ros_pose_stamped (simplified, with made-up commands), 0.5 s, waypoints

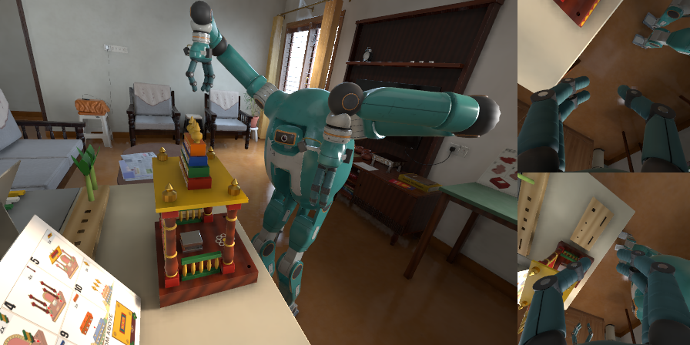R 388 -240 463, -1 0 -100, -96 -28 1, 36, tips 0 -27 145, 12 27 147, -12 26 146. L 381 339 273, 0 0 -100, -93 -36 0, 40, tips 0 29 145, 12 -28 146, -12 -28 146. Base. Camera 881 596 539, -66 -64 -38, -72 68 12
right_pose: {position: {x: 0.3880, y: -0.2404, z: 0.4626}, orientation: {x: 0.799, y: -0.601, z: -0.003, w: 0.003}}
right_gripper: {position: 0.0364}
right_thumb: {thumb_x: 0.0000, thumb_y: -0.0272, thumb_z: 0.1453}
right_index: {index_x: 0.0115, index_y: 0.0265, index_z: 0.1465}
right_middle: {middle_x: -0.0115, middle_y: 0.0261, middle_z: 0.1464}
left_pose: {position: {x: 0.3807, y: 0.3390, z: 0.2728}, orientation: {x: 0.825, y: -0.565, z: 0.000, w: 0.001}}
left_gripper: {position: 0.0399}
left_thumb: {thumb_x: 0.0000, thumb_y: 0.0289, thumb_z: 0.1454}
left_index: {index_x: 0.0115, index_y: -0.0283, index_z: 0.1464}
left_middle: {middle_x: -0.0115, middle_y: -0.0280, middle_z: 0.1462}
base: {forward: 0.0000, left: 0.0000, turn_left: 0.000}

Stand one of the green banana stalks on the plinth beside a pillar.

right_pose: {position: {x: 0.3850, y: -0.2494, z: 0.4629}, orientation: {x: 0.799, y: -0.601, z: -0.002, w: 0.006}}
right_thumb: {thumb_x: 0.0000, thumb_y: -0.0270, thumb_z: 0.1453}
right_index: {index_x: 0.0115, index_y: 0.0266, index_z: 0.1465}
right_middle: {middle_x: -0.0115, middle_y: 0.0259, middle_z: 0.1463}
left_pose: {position: {x: 0.3806, y: 0.3392, z: 0.2730}, orientation: {x: 0.825, y: -0.565, z: -0.001, w: 0.000}}
left_gripper: {position: 0.0397}
left_thumb: {thumb_x: 0.0000, thumb_y: 0.0287, thumb_z: 0.1453}
left_index: {index_x: 0.0115, index_y: -0.0284, index_z: 0.1463}
left_middle: {middle_x: -0.0115, middle_y: -0.0281, middle_z: 0.1462}
base: {forward: 0.0001, left: 0.0001, turn_left: 0.000}
